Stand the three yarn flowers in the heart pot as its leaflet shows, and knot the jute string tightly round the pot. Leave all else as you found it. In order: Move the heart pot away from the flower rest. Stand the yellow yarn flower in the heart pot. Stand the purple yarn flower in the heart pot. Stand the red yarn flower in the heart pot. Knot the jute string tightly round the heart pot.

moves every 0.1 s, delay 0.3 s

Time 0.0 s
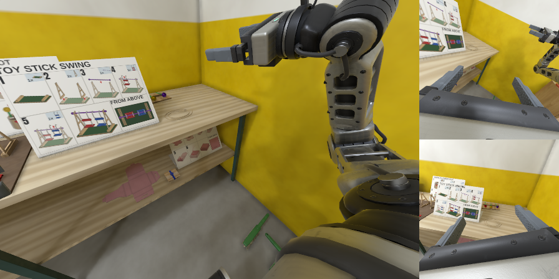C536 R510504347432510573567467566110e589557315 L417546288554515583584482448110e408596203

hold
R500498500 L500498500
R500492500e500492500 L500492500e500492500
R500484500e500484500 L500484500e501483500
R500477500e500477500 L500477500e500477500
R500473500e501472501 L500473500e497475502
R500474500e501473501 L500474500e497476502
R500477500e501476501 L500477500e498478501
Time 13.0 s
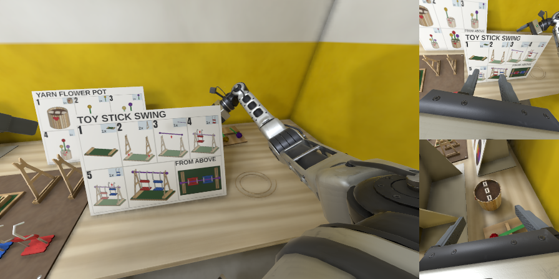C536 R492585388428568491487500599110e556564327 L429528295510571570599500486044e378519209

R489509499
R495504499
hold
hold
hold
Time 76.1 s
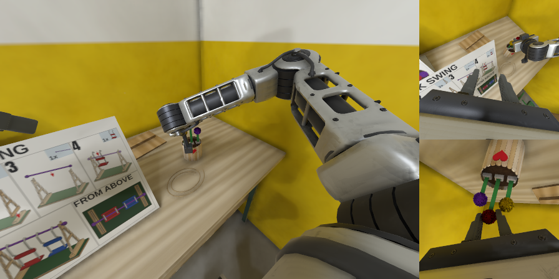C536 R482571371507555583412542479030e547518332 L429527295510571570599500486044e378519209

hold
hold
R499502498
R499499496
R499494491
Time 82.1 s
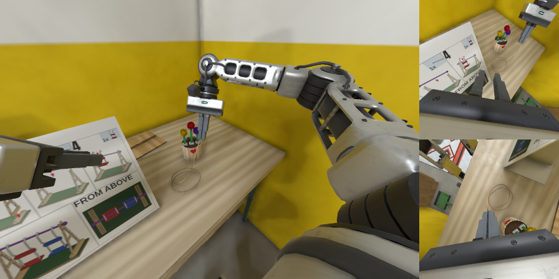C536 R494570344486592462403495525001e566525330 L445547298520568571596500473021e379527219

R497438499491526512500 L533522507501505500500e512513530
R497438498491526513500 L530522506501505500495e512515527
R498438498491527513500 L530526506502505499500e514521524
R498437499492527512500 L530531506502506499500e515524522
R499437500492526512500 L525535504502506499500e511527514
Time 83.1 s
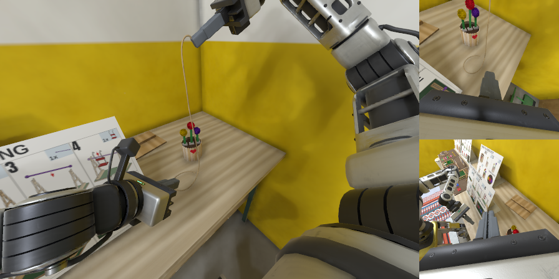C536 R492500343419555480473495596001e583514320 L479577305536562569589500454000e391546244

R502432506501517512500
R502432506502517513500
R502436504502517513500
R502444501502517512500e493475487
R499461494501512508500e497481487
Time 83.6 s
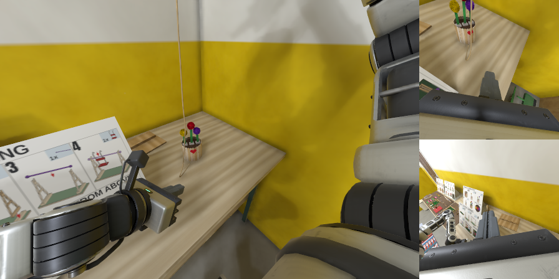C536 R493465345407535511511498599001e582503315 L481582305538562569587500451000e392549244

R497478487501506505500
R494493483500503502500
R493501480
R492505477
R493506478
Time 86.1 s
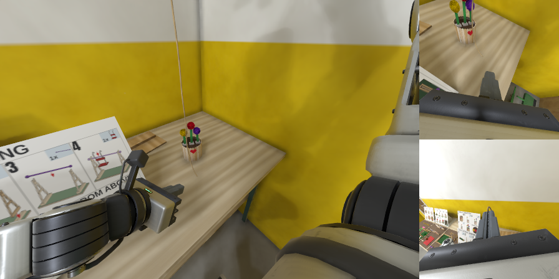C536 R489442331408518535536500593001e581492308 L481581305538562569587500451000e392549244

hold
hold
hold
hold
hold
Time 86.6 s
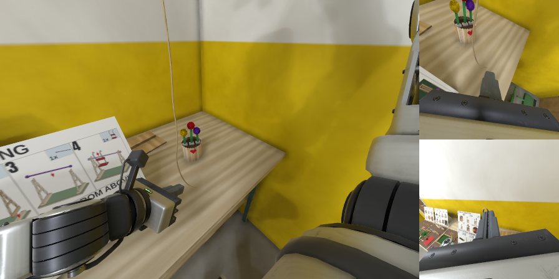C536 R489442331408518535536500593001e581492308 L481581305538562569587500451000e392549244

hold
hold
hold
hold
hold
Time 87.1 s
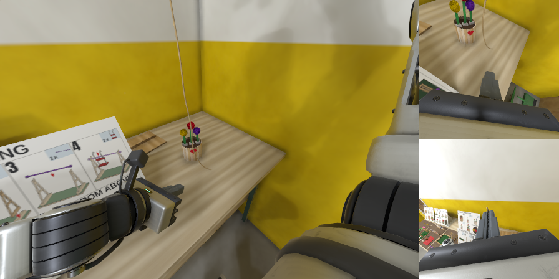C536 R489442331408518535536500593001e581492308 L481581305538562569587500451000e392549244

hold
hold
hold
hold
hold
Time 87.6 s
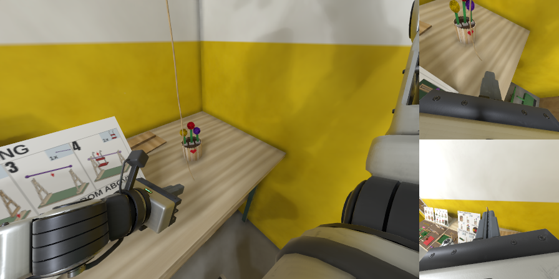C536 R489442331408518535536500593001e581492308 L481581305538562569587500451000e392549244

hold
hold
hold
hold
hold
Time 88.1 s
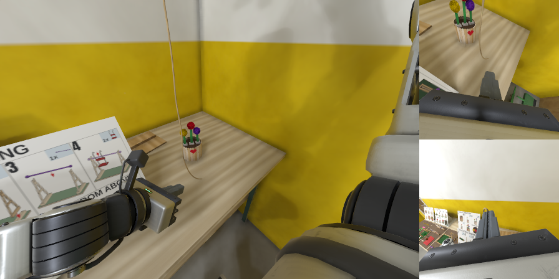C536 R489442331408518535536500593001e581492308 L481581305538562569587500451000e392549244

hold
hold
hold
hold
hold
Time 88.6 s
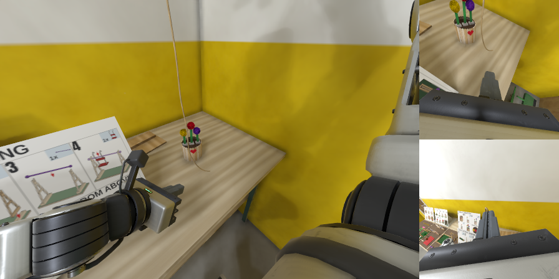C536 R489442331408518535536500593001e581492308 L481581305538562569587500451000e392549244

hold
hold
hold
hold
hold
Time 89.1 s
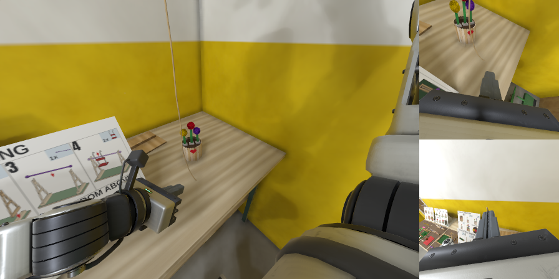C536 R489442331408518535536500593001e581492308 L481581305538562569587500451000e392549244

hold
hold
hold
hold
hold
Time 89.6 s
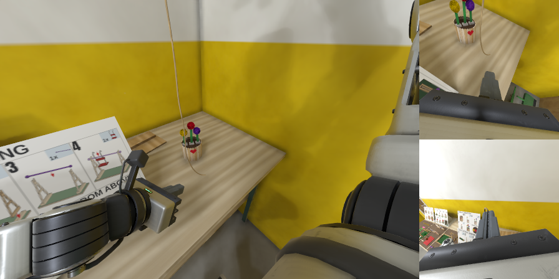C536 R489442331408518535536500593001e581492308 L481581305538562569587500451000e392549244

hold
hold
hold
hold
hold
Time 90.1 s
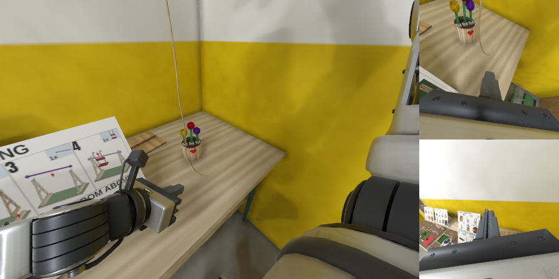C536 R489442331408518535536500593001e581492308 L481581305538562569587500451000e392549244

hold
hold
hold
hold
hold
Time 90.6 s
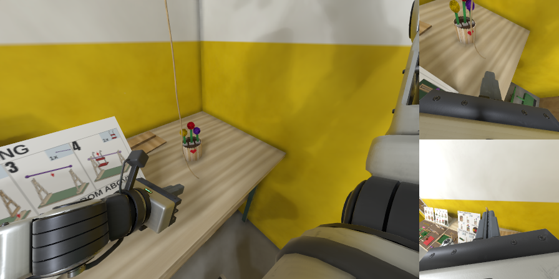C536 R489442331408518535536500593001e581492308 L481581305538562569587500451000e392549244

hold
R501505501 L501501501
R503511502 L502501502
R506519505 L503502504501501500500
R508526506500499499500 L504503505
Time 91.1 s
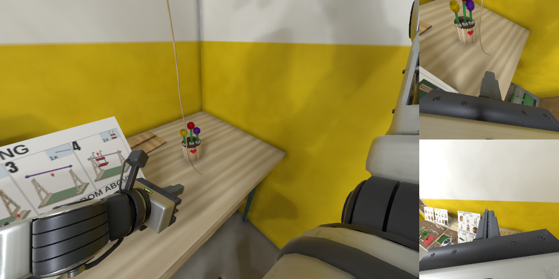C536 R489442331408518535536500593001e581492308 L481581305538562569587500451000e392549244

R509530507500499498500 L505505506501501499500
R511531509 L505504507
R522527519499499499500 L505504507501501499500
R534523530499499498500 L505504507
R542521543499498498500e516524498 L505504506501501500500
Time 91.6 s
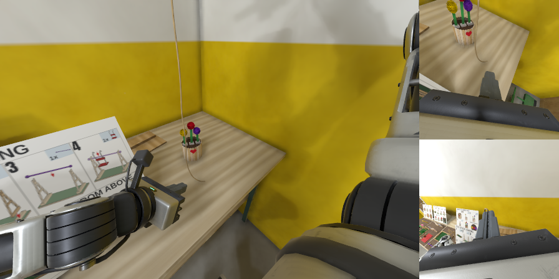C536 R492453334408519535535500594001e587500310 L483583307539561569587500450000e393551245

R543522552499498497500e512520498 L505503506501502500500
R537528559499498497500 L505504506
R526535563499498496500 L505504507500501499500
R508539564499498496500 L505504507501501499500
R491541562499497495500 L505504506
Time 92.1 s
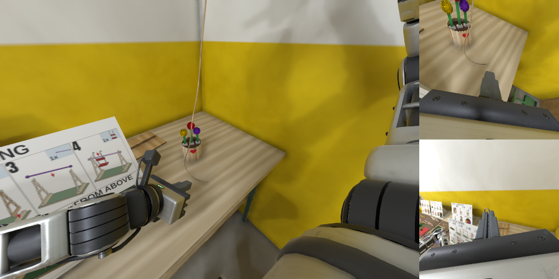C536 R510466351408522532533500594001e595513310 L485585311541559569586500448000e395553247

R474543556499497495500 L504504506501501500500
R461545550499497495500 L504504507501501499500e503500504
R451545541499497495500e457496524 L505504506501501499500
R445545534499497495500e454499521 L505504506
R441545525500499496500e458505518 L505503506501502500500
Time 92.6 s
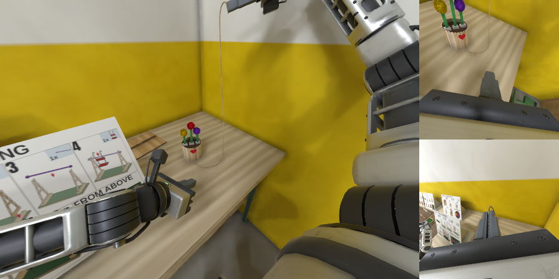C536 R512487384408530526528500596001e587515318 L488587314543558569585500447000e398555249

R439547518500500497500e462510514 L505504507
R437546506500499497500 L505504506501501499500
R436546493499497495500 L505504506
R439544477499494494500 L505503506501501499500
R445542464499493493500 L505503507
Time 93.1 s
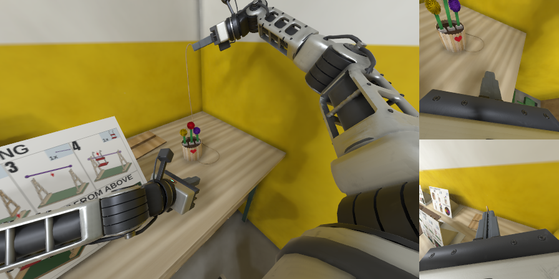C536 R484511401410537522523500597001e564516329 L491589318545557569583500445000e400555251

R455541452500494494500 L505504506501502500500
R464541443500495495500 L505504506
R479541437499496496500e519498497 L505503506500501499500
R493540435499496496500 L505503506500501499500
R510540436500496495500 L505503506501501500500
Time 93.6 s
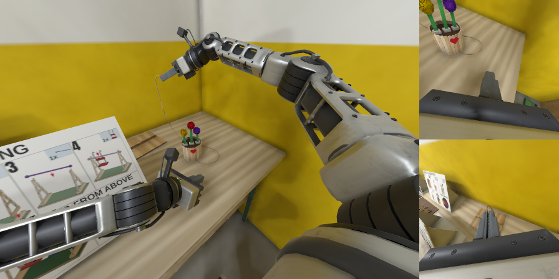C536 R454535388413547512514500599001e554521332 L494591321547555569582500443000e403557253

R524538441500496495500 L505503506501501500500
R539525457499493496500 L505502506501501499500
R550512473499490497500 L505503507501501499500
R557505484500489497500 L507503510501502499500
R558502488500489497500 L509503513502502499500
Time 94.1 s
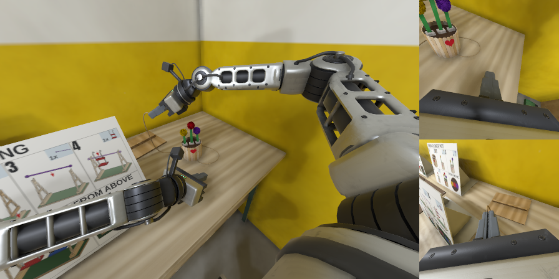C536 R453557355416554507507499600001e567520329 L496593324549554568581500442000e405558255

R555502492500488497500 L513503520503503498500
R553503493500488498500 L518503525504504497500e519499514
R550505491500487498500 L518501527504504497500
R548508486501486497500 L516499525504503497500
R544513479501485496500 L514499521502502498500
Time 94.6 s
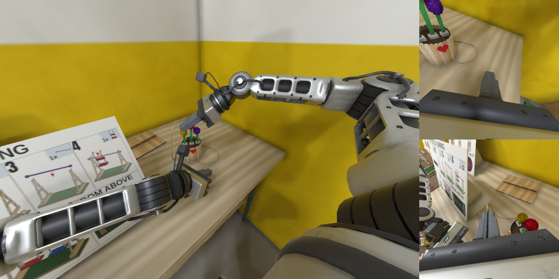C536 R481561345419558491489500599001e590528318 L501594331553551568579500438000e410560258

R540517474501485496500 L512499517
R536521471501485497500 L509496512
R532524471501486497500 L505495507501500500500
R527527472501487497500 L503492504
R522529473501489498500 L503491503501500499500
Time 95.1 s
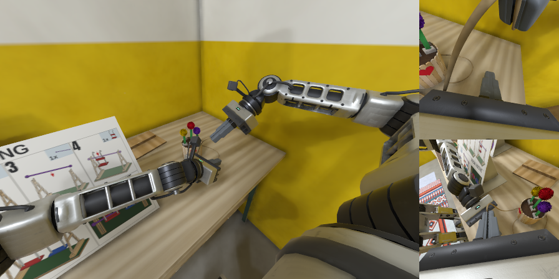C536 R505567335427563473465500594001e603534306 L509595343558546567576500435000e420558264

R520530473500490499500 L502490502
R519528475500491499500 L501491501
R514521482501493498500e504504491 L501492501
R509513489501495499500e502505494 L501495500
R504506495
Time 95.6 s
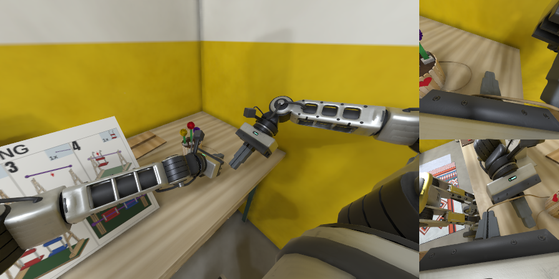C536 R518581320436566459446499584001e609536297 L511591346559544568576500435000e422556266

hold
hold
R500500500
hold
hold
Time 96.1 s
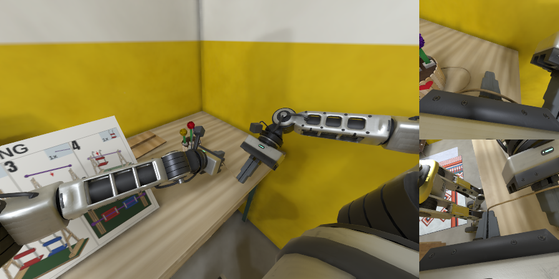C536 R523587314440567455440499580001e611538294 L512588346559544568576500434000e422554267

R498504502
R496509504
R492515506500501500500
R489521509500502500500
R487523513500502500500 L500500501
R486522517500502500500
R486519522500502500500 L500500500
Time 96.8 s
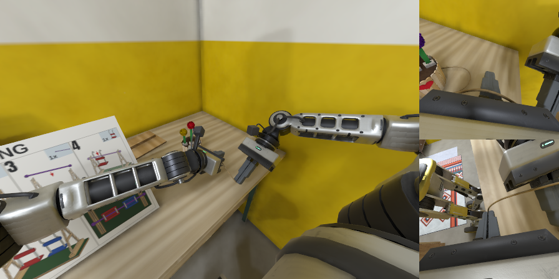C536 R521591316440567456440500580001e609537297 L512588346559544568576500435000e422554267

R487516527500502499500e478498526
R486512532e476496525
R485508534501501500500e475497524
R483504533
R480500532500501500500
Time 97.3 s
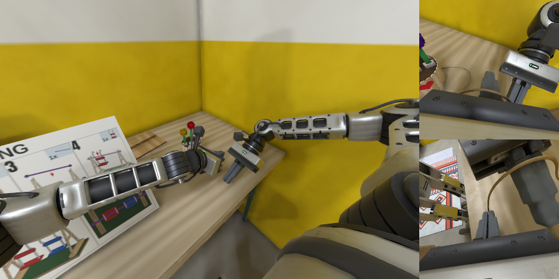C536 R514602326439567457443501582001e600537310 L512588346559544568576500435000e422554267

R478495529 L500500500
R478490525 L500502500
R481483519 L500505500
R485477513 L500507500499499501500
R488473509 L498510501498499502500e502496502
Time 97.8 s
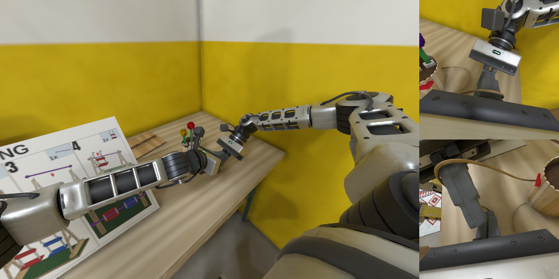C536 R504604343439567458444501583001e585536322 L512589346559544568576500435000e422554266

R490473507 L495512502497499503510
R491480506 L490514504496499504507
R491487507e492492503 L487514504494500504500
R491492508 L483514506494501505505
R490495509 L480514507494501505509
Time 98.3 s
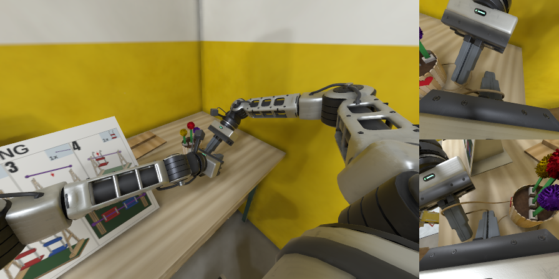C536 R497592351439567458444501583001e579533325 L510593347557547567577500436010e423554267

R490498509 L479515507493501505500
R491499508 L480513507494501505500
R494499506 L485509505496500504500
R496499504 L490506503497500503500
R498499503 L495504501
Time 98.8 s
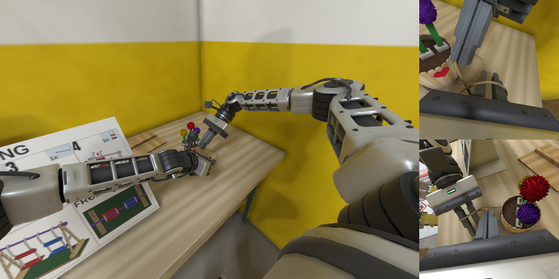C536 R492588355439567458444500583001e574532328 L501601350553559561576500435013e424542270

hold
hold
hold
hold
R500501500 L501501501
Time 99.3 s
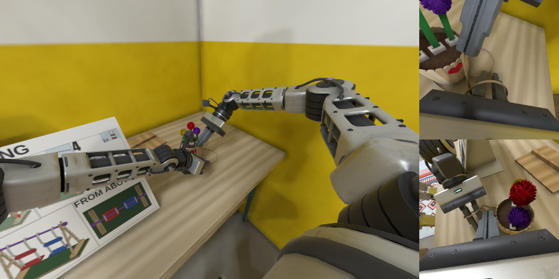C536 R490587357439567458444500583001e571532329 L497604351550564558575500434013e426538271

R501502500 L503502503
R502503501 L505504506499500501500
R502504502 L506505509498499501500
R502505502 L505506509498500501500
R502506502 L504507507499500501500
R503505502 L503508504
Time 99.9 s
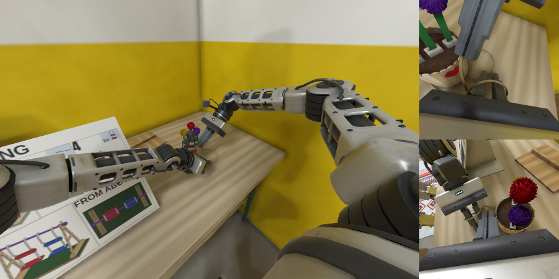C536 R490588357439567458444500583001e571532329 L498605353550565558575500434013e428540271

R502504501 L502509501
R502504501 L500507500
L499504500
hold
R500501501
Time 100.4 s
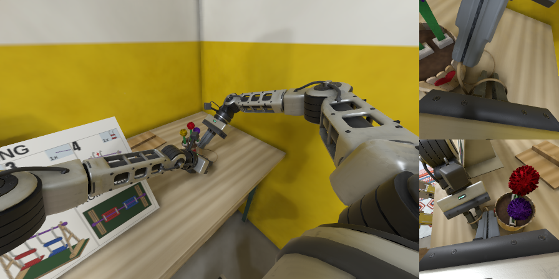C536 R491591358439567458444500583001e571533329 L500609356549566557576500435013e432545272

L499504500499500501494
L499504500499500501494
L501504499499500500495
hold
hold
hold
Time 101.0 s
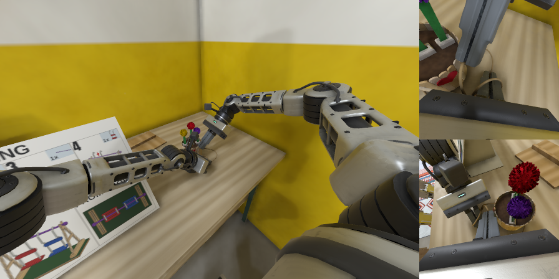C536 R492591359439567458444500583001e570534329 L500609356549566557576501435004e432545272

hold
hold
hold
L500503498
L498502496
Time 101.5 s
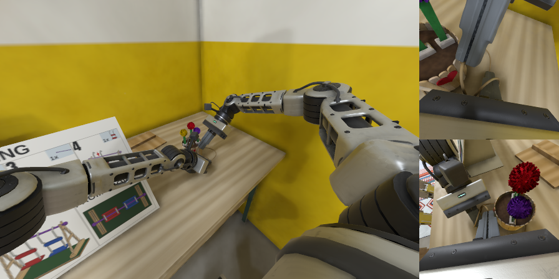C536 R492591359439567458444500583001e570534329 L500609356549566557576500435000e432545272

L496500494
L495498494
L496498495
hold
L499499499
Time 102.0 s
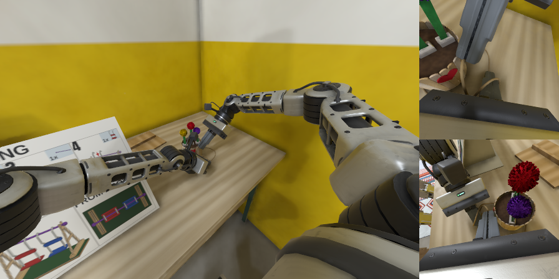C536 R492591359439567458444500583001e570534329 L499608355549566557576500435000e431544272

hold
hold
hold
hold
hold
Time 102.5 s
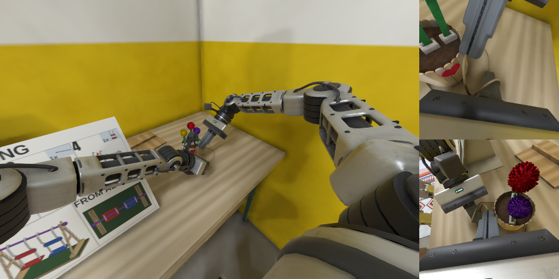C536 R492591359439567458444500583001e570534329 L498608353549567556576500435000e429542271

R502500500 L499500499e500495500
R503500501 L498500497
R507501503 L497498495501500499500
R510502505 L494498493502500498500e488498496
R513505505501502500500 L491495491502500498500e481502493
